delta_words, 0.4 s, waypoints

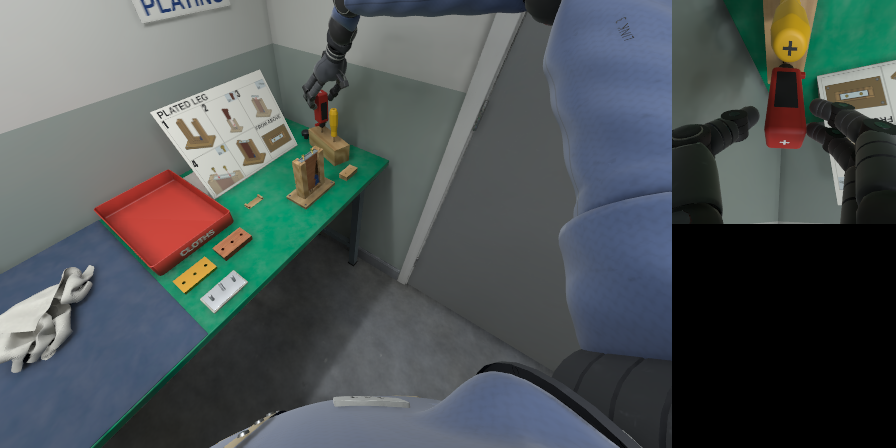R -52 414 954, -27 88 39, -83 0 -56, 56, tips 0 -40 177, 15 38 178, -15 39 178. Base. Camera 618, 0 76 65, 100 0 0

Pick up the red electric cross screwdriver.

R left 2 down 3 away 1 tipaway 0 close 1t500500500i500500500m500501500 B500500500
